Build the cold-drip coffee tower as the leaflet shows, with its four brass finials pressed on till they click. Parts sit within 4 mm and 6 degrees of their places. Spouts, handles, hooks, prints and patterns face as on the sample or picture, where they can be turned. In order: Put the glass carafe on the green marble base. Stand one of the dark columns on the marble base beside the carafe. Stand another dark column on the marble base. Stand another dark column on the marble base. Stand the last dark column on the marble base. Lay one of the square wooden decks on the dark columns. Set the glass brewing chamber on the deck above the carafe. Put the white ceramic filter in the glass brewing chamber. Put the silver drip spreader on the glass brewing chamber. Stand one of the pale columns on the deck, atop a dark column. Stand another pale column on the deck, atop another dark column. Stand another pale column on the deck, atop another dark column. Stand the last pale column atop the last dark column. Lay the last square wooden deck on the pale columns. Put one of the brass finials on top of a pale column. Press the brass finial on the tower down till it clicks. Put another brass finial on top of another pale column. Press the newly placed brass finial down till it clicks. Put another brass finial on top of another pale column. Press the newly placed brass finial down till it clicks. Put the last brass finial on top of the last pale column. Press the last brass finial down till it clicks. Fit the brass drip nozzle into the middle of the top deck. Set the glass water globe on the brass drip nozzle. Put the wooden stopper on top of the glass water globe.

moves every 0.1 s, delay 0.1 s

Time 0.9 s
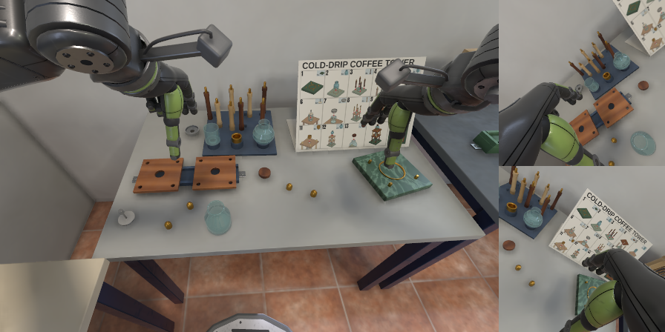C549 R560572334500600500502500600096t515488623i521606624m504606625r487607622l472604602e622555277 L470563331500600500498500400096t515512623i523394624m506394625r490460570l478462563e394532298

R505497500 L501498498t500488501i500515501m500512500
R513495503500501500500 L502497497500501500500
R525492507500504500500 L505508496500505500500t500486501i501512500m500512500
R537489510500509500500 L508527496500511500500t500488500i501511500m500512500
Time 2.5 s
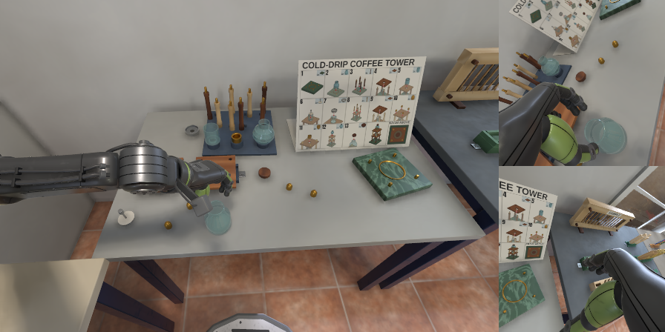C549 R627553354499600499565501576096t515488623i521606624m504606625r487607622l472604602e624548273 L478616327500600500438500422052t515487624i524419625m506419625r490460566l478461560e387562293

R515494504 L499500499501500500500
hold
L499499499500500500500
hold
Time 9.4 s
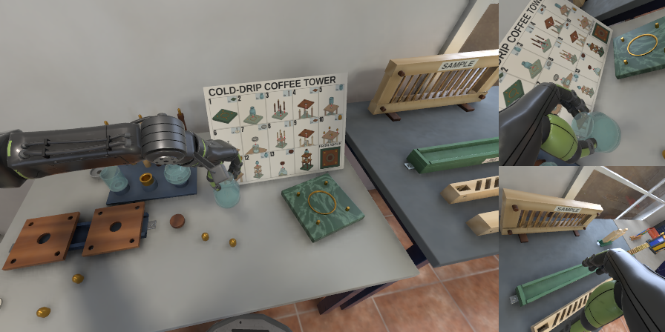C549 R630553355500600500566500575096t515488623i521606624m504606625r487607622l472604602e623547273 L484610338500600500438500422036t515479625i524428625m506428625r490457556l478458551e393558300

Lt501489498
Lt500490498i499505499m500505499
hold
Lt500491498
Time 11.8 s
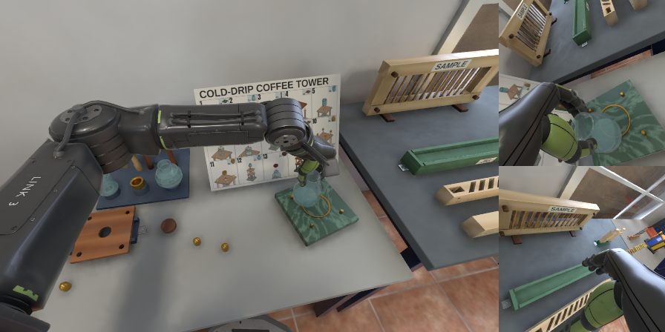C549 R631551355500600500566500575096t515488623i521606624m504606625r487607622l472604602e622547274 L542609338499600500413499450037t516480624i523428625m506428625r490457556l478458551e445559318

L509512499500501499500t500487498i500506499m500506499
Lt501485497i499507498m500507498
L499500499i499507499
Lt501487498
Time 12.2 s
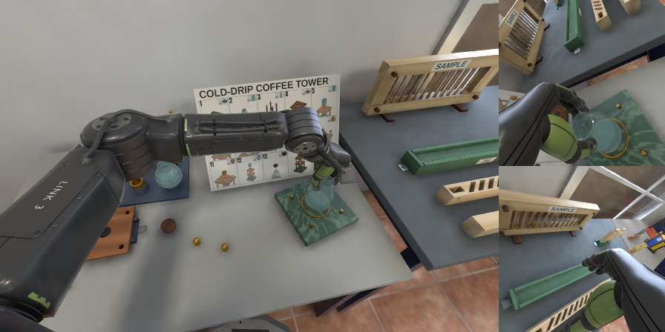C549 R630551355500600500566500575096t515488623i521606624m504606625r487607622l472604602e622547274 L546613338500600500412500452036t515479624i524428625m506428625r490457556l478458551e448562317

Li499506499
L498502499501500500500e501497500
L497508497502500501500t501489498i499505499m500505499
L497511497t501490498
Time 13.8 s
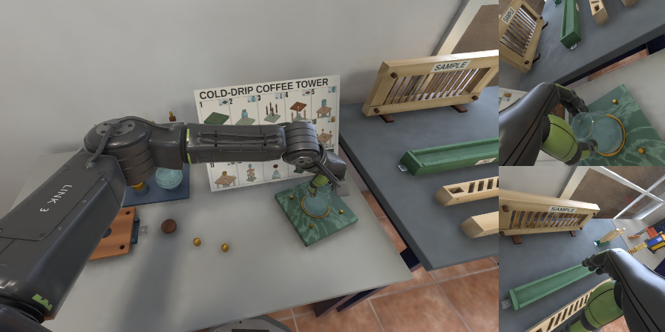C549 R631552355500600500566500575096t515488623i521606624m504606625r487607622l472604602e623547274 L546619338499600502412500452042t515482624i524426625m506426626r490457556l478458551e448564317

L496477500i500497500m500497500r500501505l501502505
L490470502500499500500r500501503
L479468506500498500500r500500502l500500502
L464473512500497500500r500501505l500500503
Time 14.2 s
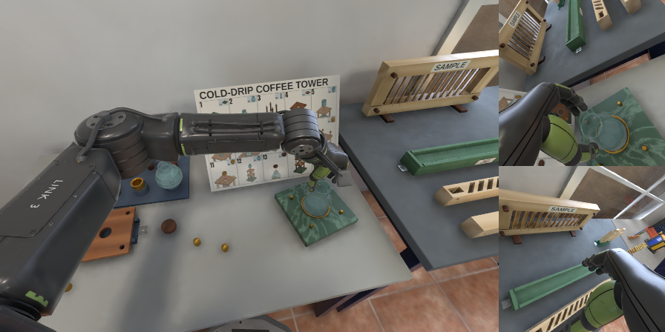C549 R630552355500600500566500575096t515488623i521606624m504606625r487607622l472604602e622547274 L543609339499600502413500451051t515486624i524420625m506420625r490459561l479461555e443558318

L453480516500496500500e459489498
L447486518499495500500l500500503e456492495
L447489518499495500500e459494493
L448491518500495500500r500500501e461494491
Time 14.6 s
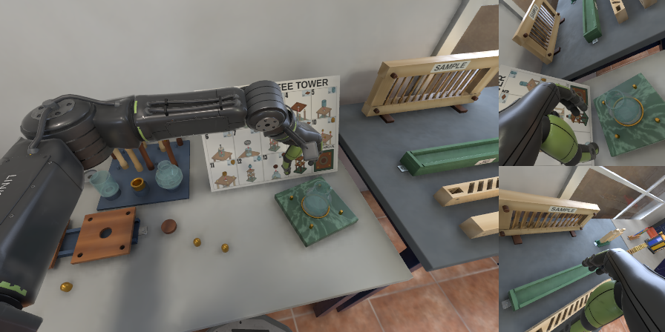C549 R630553355500600500566500575096t515488623i521606624m504606625r487607622l472604602e623547274 L523602346499600501416500446051t515486624i524421625m506420625r490460565l478461559e425555316

L449490517500494500500
L448489518500494500500
L448489518499494500500
L448490518499494500500
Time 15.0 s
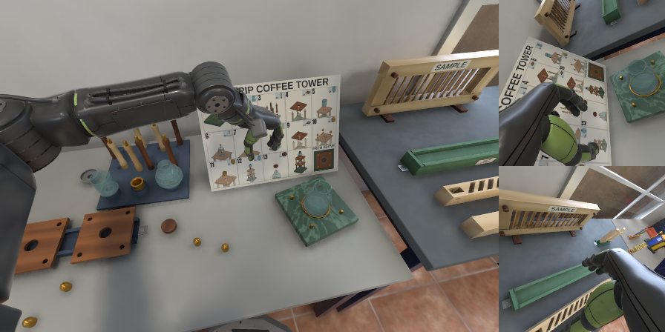C549 R631552355500600500566500575096t515488623i521606624m504606625r487607622l472604602e623547274 L501597354499600501421501439051t515486624i524421625m506420625r490460566l478461559e408553310

L448490518500495500500
L448490518500495500500e472495483
L448490518500494500500
L448490518500494500500
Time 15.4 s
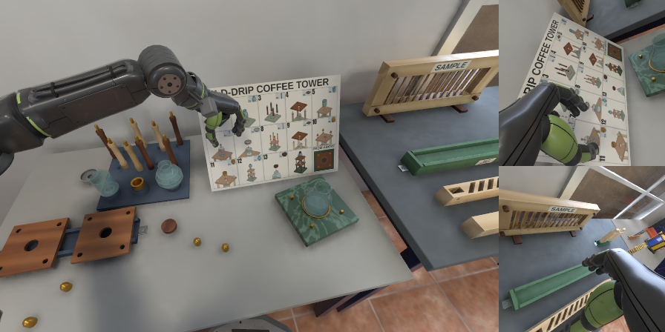C549 R631552355500600500566500575096t515488623i521606624m504606625r487607622l472604602e623547274 L479593362500600501426500432051t515486624i524421625m506420625r490460566l478461559e396552303

L447490518500494500500
L447490518500494500500
L448493518499495500500
L448497518499495500500e489498490
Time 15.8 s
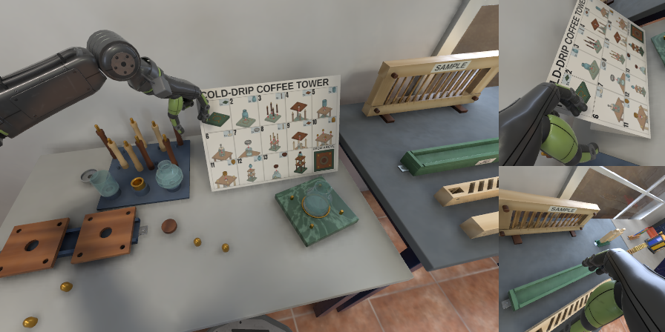C549 R631552355500600500566500575096t515488623i521606624m504606625r487607622l472604602e623547274 L457590371500600500432500426051t515486624i524421625m506420625r490460566l478461559e389552297

L452507516500495500500
L461521513501496500500
L474530509
L487527504500499500500
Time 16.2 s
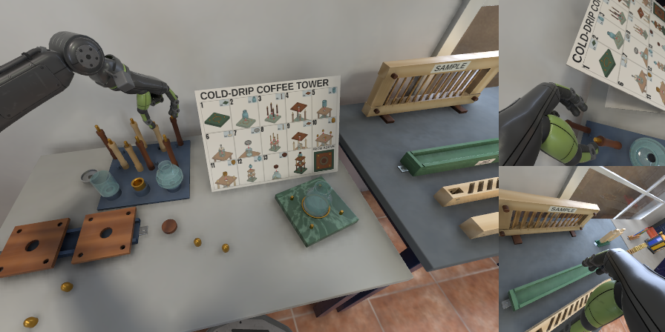C549 R631552355500600500566500575096t515488623i521606624m504606625r487607622l472604602e623547274 L440594377500600500437500422051t515486624i524421625m506420625r490460566l478461559e386554294

L496517501
L500507499
hold
hold
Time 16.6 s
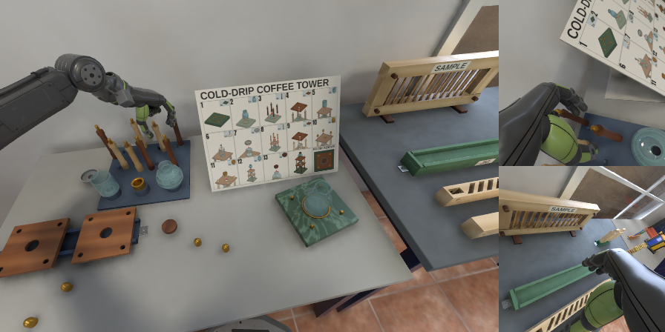C549 R631552355500600500566500575096t515488623i521606624m504606625r487607622l472604602e623547274 L437602378500600500437500422051t515486624i524421625m506420625r490460566l478461559e386557293

hold
L500506499t500489500i500510500m500511500
L501513499t500492499i500504499m500504499r500500499l501500500
L501520499t500497500i500504500m500504500r499500500
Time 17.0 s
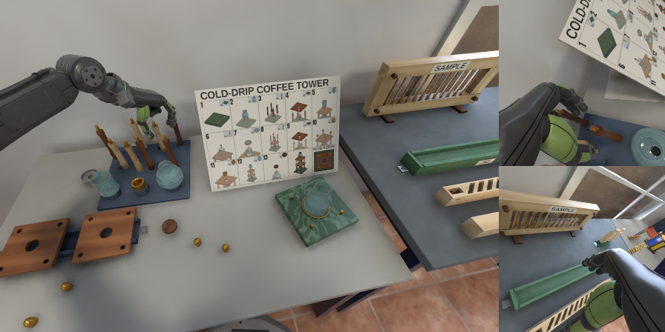C549 R631552355500600500566500575096t515488623i521606624m504606625r487607622l472604602e623547274 L437604378500600500437500422040t515481624i524426626m506426626r490460566l478461559e386558293

L500523499t500497500i500504500m500504500
L499520499i500504500
L499513499i500503500
L500506499t500489498i499505499m500505498r501500499l500500499
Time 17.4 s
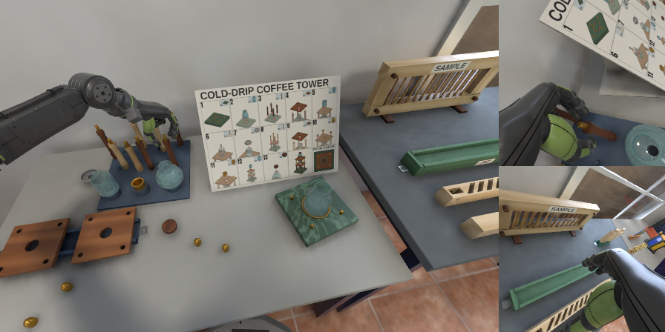C549 R631552355500600500566500575096t515488623i521606624m504606625r487607622l472604602e623547274 L437613378500600500437500422032t515477624i524430625m506430625r489460566l479461559e386562293

Lt499500500i500499500m500501500r501500500l500500501
Lt500492498i500504499m500504499r500500499l500500499
Lt500504501i500499501m500498501r500500501l500500501
Lt500498501i500504501m500504501
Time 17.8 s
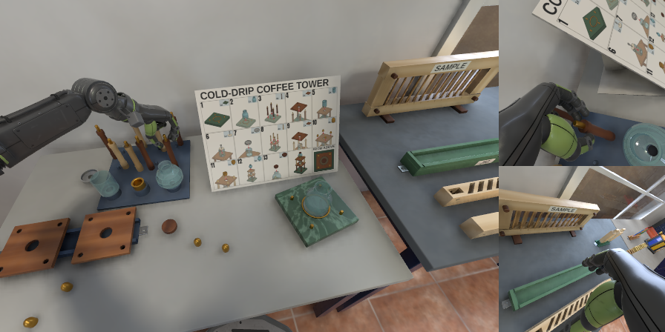C549 R631552355500600500566500575096t515488623i521606624m504606625r487607622l472604602e623547274 L438614378500600500437500422023t515471623i523433625m506434624r490460565l478461559e386562293

Li500508501
Lt500496500i500506500m500505500
Lt500495500i500506500m500506500
hold
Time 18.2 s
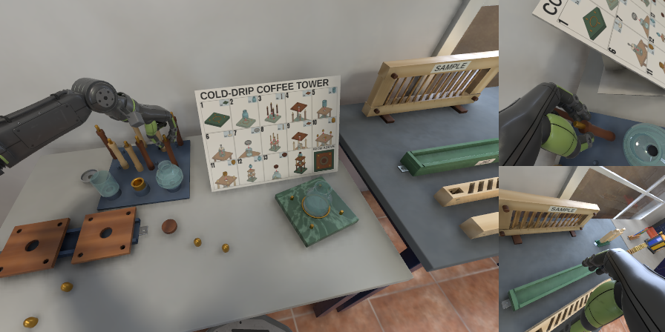C549 R631552355500600500566500575096t515488623i521606624m504606625r487607622l472604602e623547274 L438614378500600500437500422016t515470624i524439626m506438626r490460566l478461560e386562293

Lt500496499i500504499m500502499r500500499
Lt501485495i499507497m500506496r500500497l501500498
Lt502478492i498510496m500510495
L499498499t502481493i498508497m500509496r500500497l501500497
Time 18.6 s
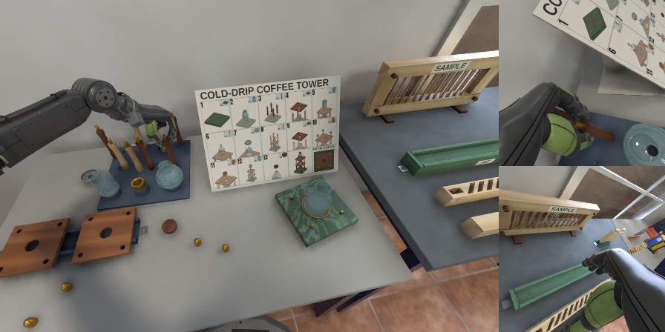C549 R631552355500600500566500575096t515488623i521606624m504606625r487607622l472604602e623547274 L438614378500600500437500422012t515467624i524442625m506439625r490460564l479461558e386562293

L499490499t501485495r500500497e499493500
L500481498r500500497l501500497
L505470496r500500497
L511462492500501500500r500500497l500500498
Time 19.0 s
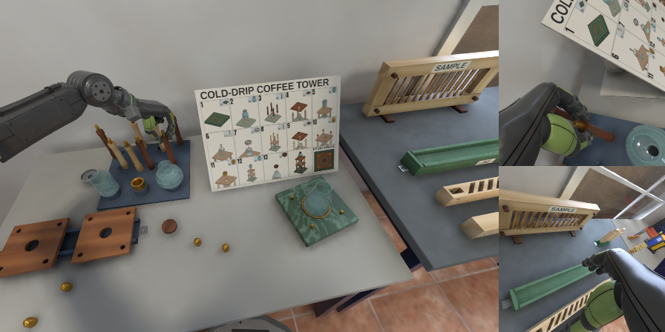C549 R631552355500600500566500575096t515488623i521606624m504606625r487607622l472604602e623547274 L438607377500600500437500422012t515467624i523442625m506439625r490460561l480461555e386559293

L522462485500503500500r500500497l500500498
L533468477500504500500
L541477472500505500500r500499498l500499498
L544485470500506500500t502483494i499509497m499510496e505490506
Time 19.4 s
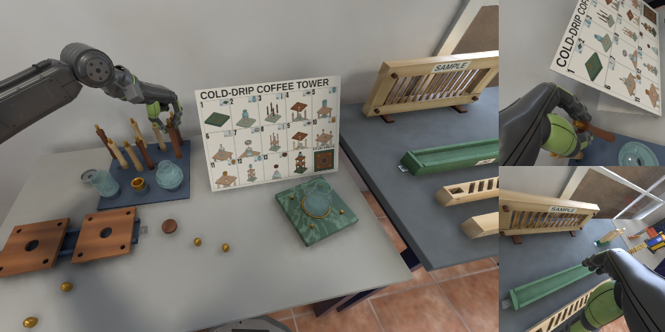C549 R631552355500600500566500575096t515488623i521606624m504606625r487607622l472604602e623547274 L451594369500600500433500425012t515467624i523442625m506439625r491460558l479460553e386554293

L546490469499506500500t502481493m499511495r499499499
L546492469499506500500t502478492i498511496m500512495r499499499l500499499
L547492470500507500500m500512495
L548491472500507500500t502483494i498508497m500510495r500498499l500499499
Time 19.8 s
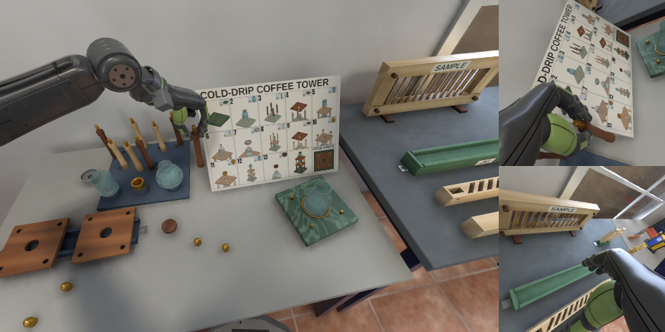C549 R631552355500600500566500575096t515488623i521606624m504606625r487607622l472604602e623547274 L471590356499600500427500432012t515467624i524442625m506439625r490459556l478459551e390551298

L548492473500506499500t501486496i498506498m499509496l500499499
L549492474500506499500t501487496e525494519
L550492477500507500500m500508497e531491521
L551492479500507500500i499506498e537492522
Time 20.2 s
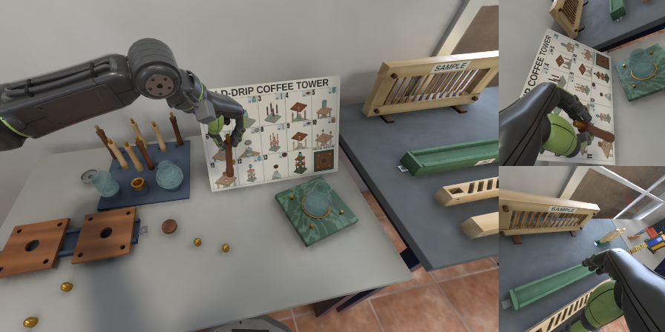C549 R631553355500600500566500575096t515488623i521606624m504606625r487607622l472604602e623547274 L493587346500600500420500439012t515468624i524442625m506439625r490457556l478458551e401549306

L551492482500506500500e538492520
L552491484500506499500
L552491486500506499500t501487496
L553492487500506500500
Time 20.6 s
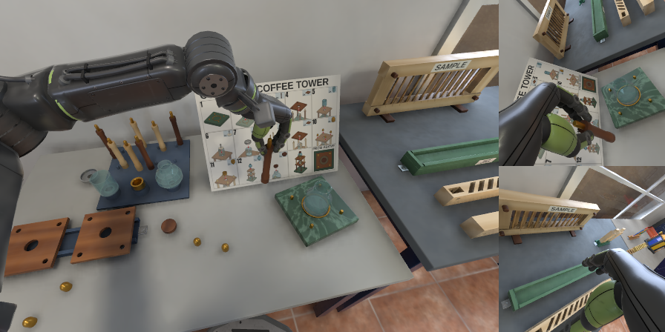C549 R631552355500600500566500575096t515488623i521606624m504606625r487607622l472604602e623547274 L515583339500600500415500447012t515468624i524442625m506439625r490457556l478458551e419545314

L553491489500506500500
L554492491500507499500e552494508
L554494492500507499500e552494504
L553498492501506499500t502486496m500509496
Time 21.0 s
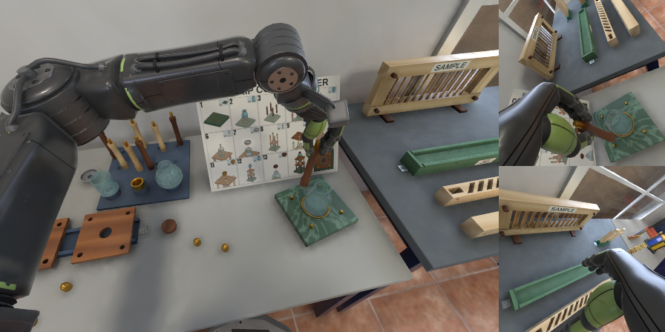C549 R631552355500600500566500575096t515488623i521606624m504606625r487607622l472604602e623547274 L539581335500600499410499456012t515468624i524442625m506439625r490457556l478458551e441543318

L551509491501506499500t502484495i498507498m500510496e549498497
L547520492500505499500t502482494i498508497m499511495e546501495
L535532495500504500500e535510495
L522539497m500510495e525522497
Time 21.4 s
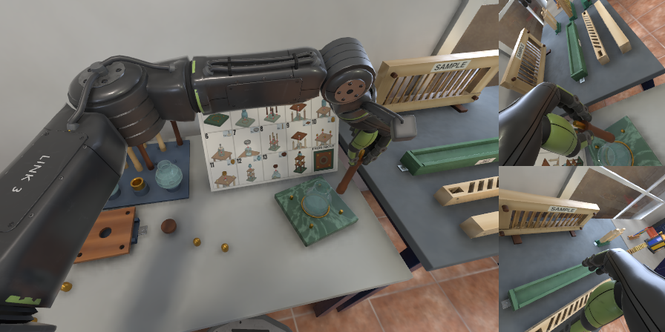C549 R630552355500600500566500575096t515488623i521606624m504606625r487607622l472604602e622547274 L559589332499600499407499463012t515467624i524442625m505439625r490457556l478458551e459543316

L510536499501501499500e513527499
L502526499
L499513499
hold
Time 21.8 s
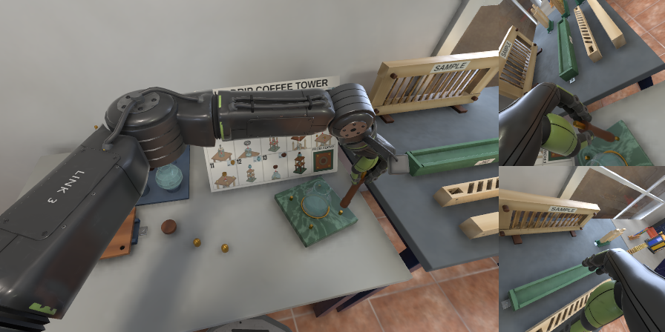C549 R630553355500600500566500575096t515488623i521606624m504606625r487607622l472604602e623547274 L562601332500600500407500464012t515468624i524442625m507439625r490457556l478458551e462552316

L499499499
hold
hold
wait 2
L498498498
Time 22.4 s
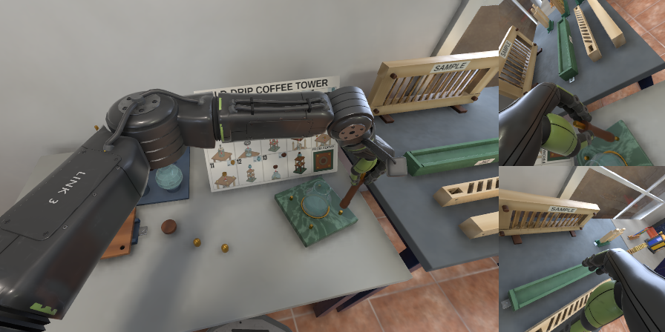C549 R630553355500600500566500575096t515488623i521606624m504606625r487607622l472604602e623547274 L562602332500600500407500464012t515468624i524442625m507439625r490457556l478458551e462552316

hold
L498499499
hold
hold
L499504498
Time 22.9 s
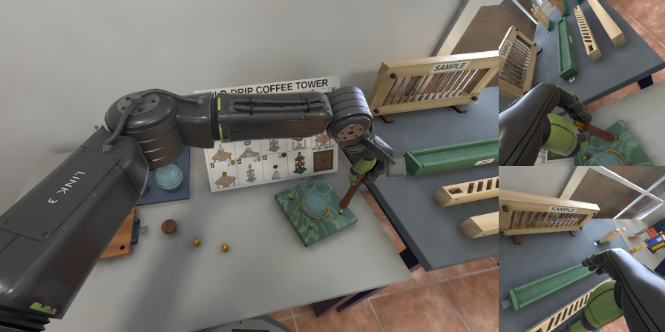C549 R630553355500600500566500575096t515488623i521606624m504606625r487607622l472604602e623547274 L562602332500600500407500464012t515468624i524442625m507439625r490457556l478458551e462552316

L499509498499500499500
L499511498
L499511499
L499510499500500499500
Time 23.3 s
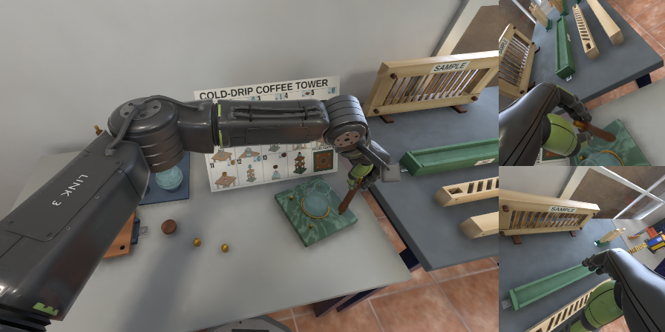C549 R630553355500600500566500575096t515488623i521606624m504606625r487607622l472604602e623547274 L562606331501600499407500464012t515468624i524442625m507439625r490457556l478458551e462555316

L499509499
L499509499
L499508499
L499509499
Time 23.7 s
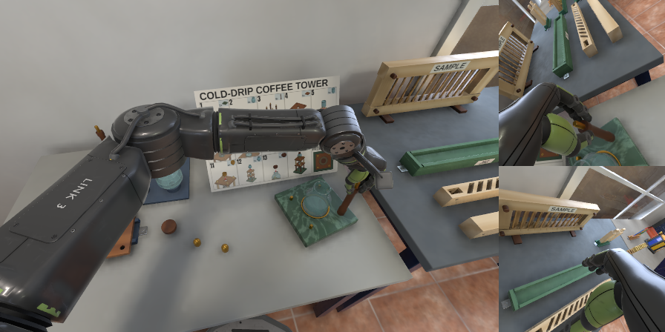C549 R630553355500600500566500575096t515488623i521606624m504606625r487607622l472604602e623547274 L562610331502600499407501464012t515468624i524442625m507439625r490457556l478458551e461558316

L499509499t502481494
L499507499t502481493
Lt501479492m499510496
Lt500478492m499511496
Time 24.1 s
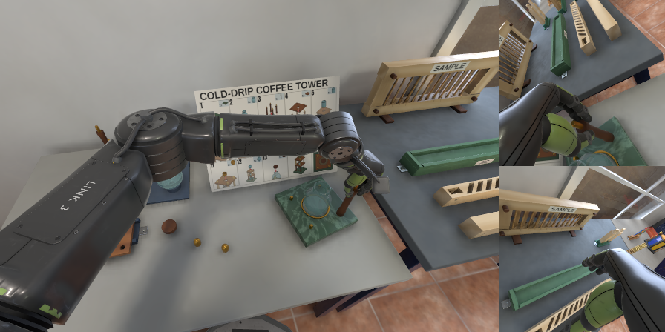C549 R631553355500600500566500575096t515488623i521606624m504606625r487607622l472604602e623547274 L562613331502600499407501464008t517465623i523446624m506438625r490457556l478458551e462560316

Lt499479492m499514494
Lt499493497i499505498m500505498
L497497500i499507498m500503499
Lt499496499i499506499m500502500
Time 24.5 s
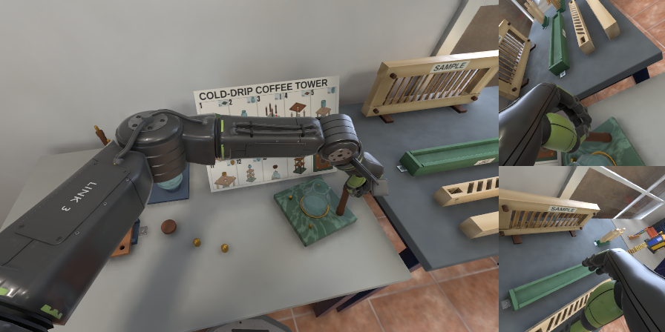C549 R630553355500600500566500575096t515488623i521606624m504606625r487607622l472604602e622547274 L562614331502600499407501464000t517455620i523446624m506447622r490457556l478458551e461560316

Lt499499500i500505499m500501500
Lt499500500i500504499
Lt499500500m500500501
L499497498t498503501i500499500m500498501r500500501l500501501
L500495496t498511502i501491501m500491501r500503503l501502503
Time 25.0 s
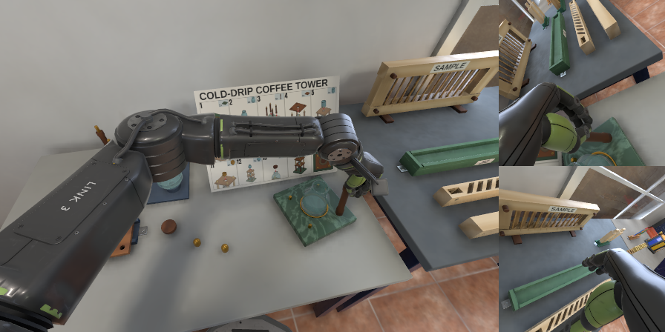C549 R630553355500600500566500575096t515488623i521606624m504606625r487607622l472604602e622547274 L562613331502600499407501464000t517458622i524447624m506446624r490457556l478458551e461560316

L500494495t498517502i500486501m500485501r500502506l500501505
L499495496t499516502i500485501m500487501r500501508l501502507
L497497498
L496497499r500500504
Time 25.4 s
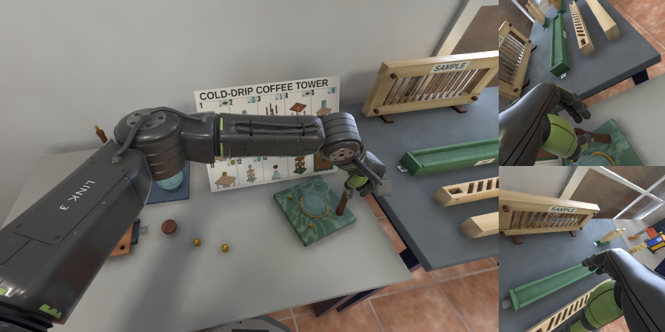C549 R630553355500600500566500575096t515488623i521606624m504606625r487607622l472604602e623547274 L562612330502600499407501464028t515475624i524432625m506431625r490460563l479461557e461559316

L495497499t500501500l500500501
L494498500l500500501
L494499502
L495499505
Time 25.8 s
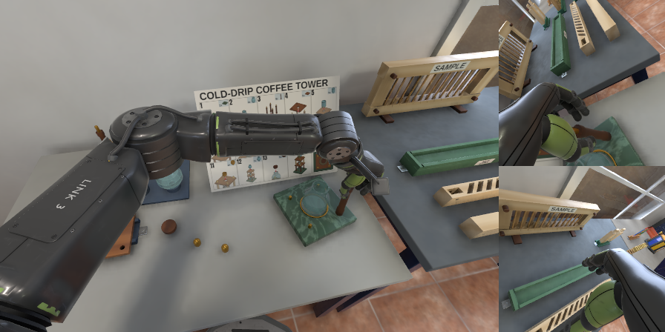C549 R630553355500600500566500575096t515488623i521606624m504606625r487607622l472604602e623547274 L560611330502600499407501463032t515477624i524430626m506430625r490460566l479461559e459559316

L495499506
L495499507
hold
L498499501
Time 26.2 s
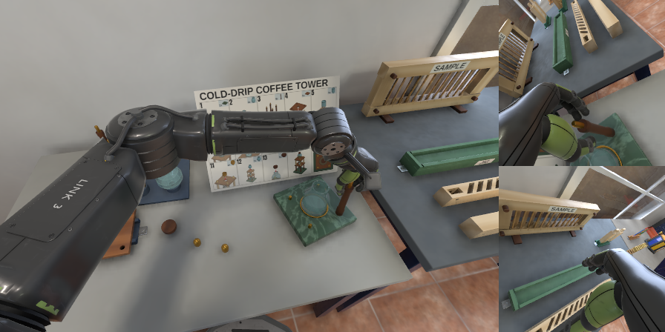C549 R630553355500600500566500575096t515488623i521606624m504606625r487607622l472604602e623547274 L558611333502600499407501464032t515477624i524430626m506430625r490460566l479461560e458559316

hold
hold
L500498499t500491500i500510500m500509500
L501498499t500497500i500502500m500501500e506495500
L501498498t501490498i499505499m500504499r500500498l500499498e506495500
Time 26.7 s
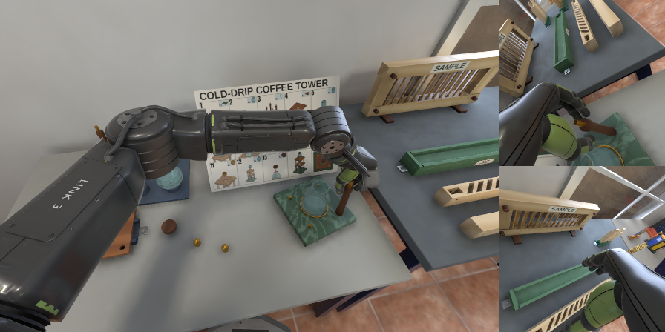C549 R630553355500600500566500575096t515488623i521606624m504606625r487607622l472604602e623547274 L559611333502600499407501464023t515472624i524435626m506435625r490460566l479461560e458559316

Lt500496500i500506500m500505500r499500500l501500500e504499500
Li500505500m500504500r500500501
L499499499t499504501i500499500m500504501r500500501l500500501
Lt500496499i499503499m500501500
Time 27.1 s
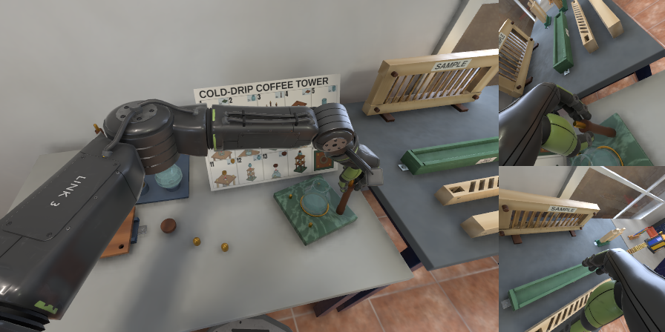C549 R630551355500600500566500575096t515488623i521606624m504606625r487607622l472604602e622547274 L559610333501600499407501464017t515470625i524438626m506438625r490460566l479461560e459556317

Lt501487496i499507498m500504498r500500497l500500498
Lt501486496i499508498m500505497l501500497
Lr500500497
Lt501488496i499509497m500507497r500500497l501499497
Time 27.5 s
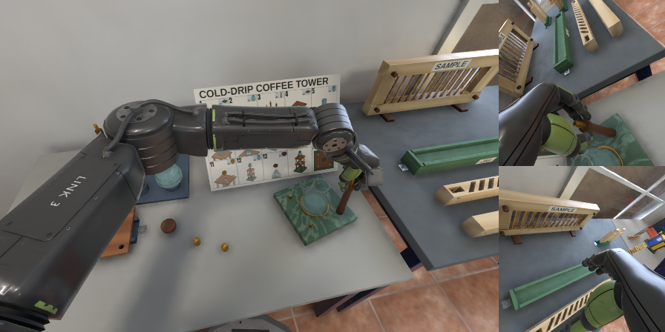C549 R630551355500600500566500575096t515488623i521606624m504606625r487607622l472604602e622547274 L559610333502600499407501464014t515468624i524439625m506439625r490460563l479461557e459556316

Lt501487496r500500497
L501499498r500500497l500500498
L503499497t502486496r500500497l500500498
L504501497l500500498
L503503497r500499497l500499498
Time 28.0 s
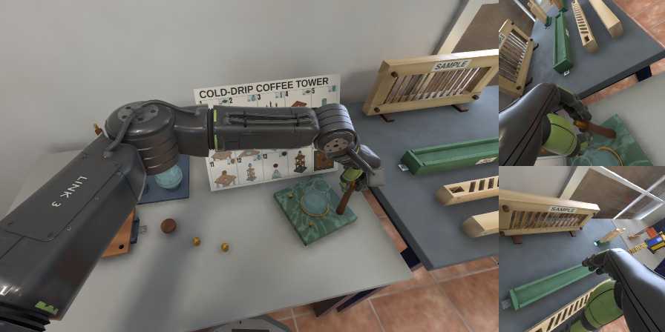C549 R630551355500600500566500575096t515488623i521606624m504606625r487607622l472604602e622547274 L560610333502600499407501464013t515468624i524440625m507439625r490460559l479460554e460557316

Lt502485495i498509497m499507497l500499498
Lt502483494i498510497m499508497
L499501499t502482494r499499499l500499499
hold
Lt502486496i498507498m500506498
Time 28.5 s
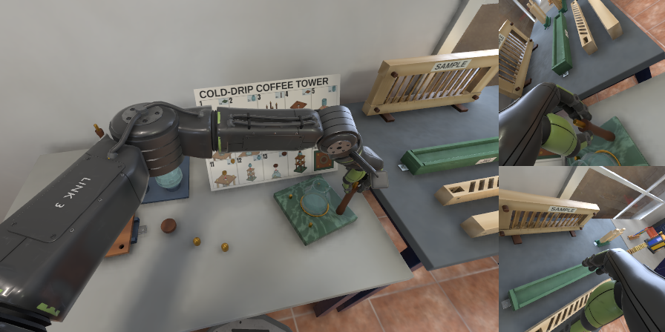C549 R631551355500600500566500575096t515488623i521606624m504606625r487607622l472604602e622547274 L561610332502600499407501464013t515467624i524440625m506440625r490458556l478458551e461557316

L499500499t501495499i499502499m500502499r501500500
L498499499t500501500i500499500m500499500l500501500
L498498499t500503500i500497500m500497500
L498496499t500505500i500495500m500495500
L498489499t500507500i500491500m500492500r499500503l501501503
L499482499t500505500i500493500m500494500r499501504
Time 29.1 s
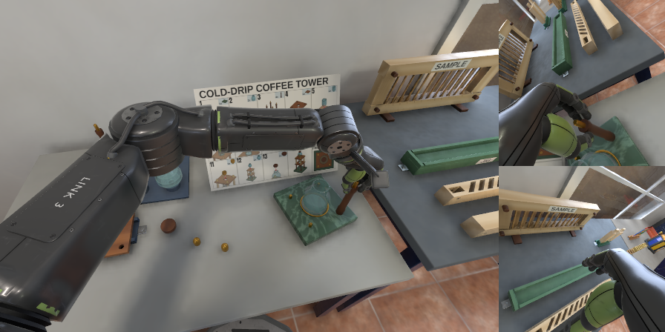C549 R630551355500600500566500575096t515488623i521606624m504606625r487607622l472604602e622547274 L561610332501600499407501464022t515472624i524436625m506435625r491458556l478459551e460556316

L499477499i499497500r500501507l501501506
L498473499m500500501
L491468503r500500504
L482466509500498500500l500500502
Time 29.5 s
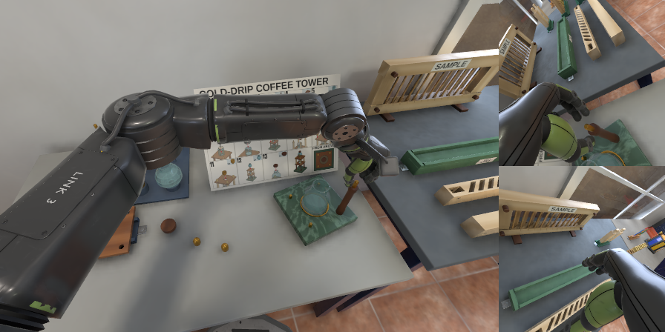C549 R630551355500600500566500575096t515488623i521606624m504606625r487607622l472604602e622547274 L560600332502600499407501464030t514476624i524431625m506431625r491460564l479461557e459551317

L469470517500496500500r500500502l500500502e477484504
L458476522500494500500e468486504
L453482526500491500500r500500501e462488502
L451487526500489500500
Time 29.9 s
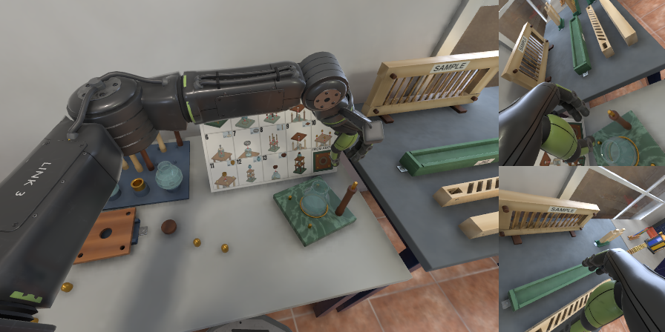C549 R630552355500600500566500575096t515488623i521606624m504606625r487607622l472604602e623547274 L546589341502600499410501457030t514476624i524431625m506431626r490460566l479461559e445546318

L452486526500488500500
L452487526500488501500
L452486526500488501500
L452486526500488500500
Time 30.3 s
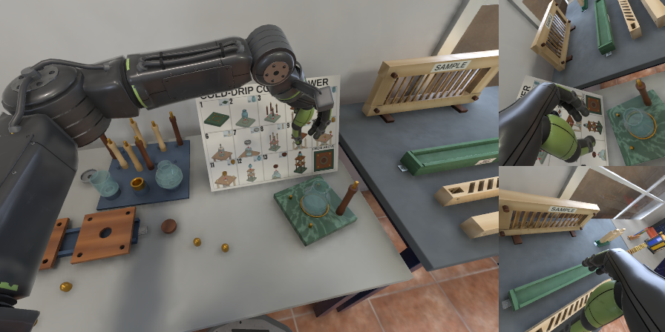C549 R631552355500600500566500575096t515488623i521606624m504606625r487607622l472604602e623547274 L526584353501600500419501442030t514476624i524431625m506431626r490460566l479461560e430543317

L452487526500487500500e472492493
L451487527500487501500
L451486527500488501500
L452487526500488500500
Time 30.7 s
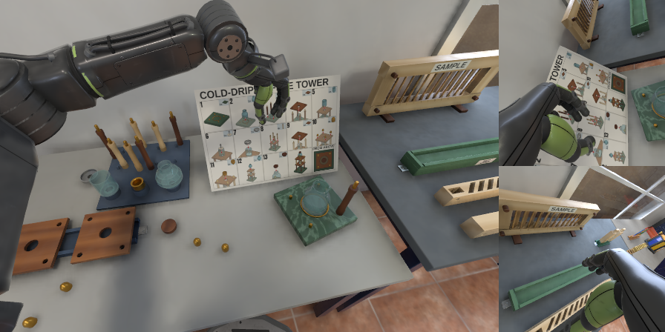C549 R631552355500600500566500575096t515488623i521606624m504606625r487607622l472604602e623547274 L506578365501600500431500428030t514476624i524431625m506431626r490460566l479461560e418540313

L452487527500488500500
L452486527500488500500
L451486526500487501500e487491493
L451486526500487501500
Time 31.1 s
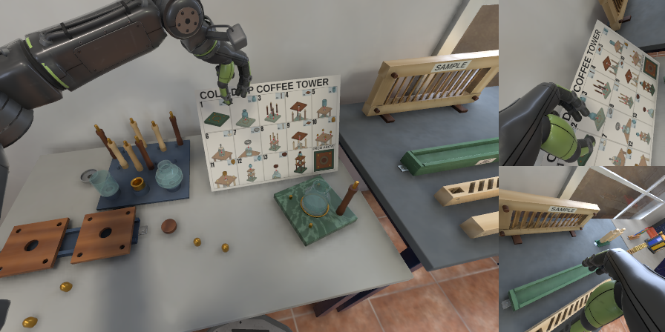C549 R631552355500600500566500575096t515488623i521606624m504606625r487607622l472604602e623547274 L485573377501600499445500416030t514476624i524431625m506431626r490460566l479461560e411539310

L452486526501488500500
L452487527501488500500
L452487527500488500500
L451488527500488501500
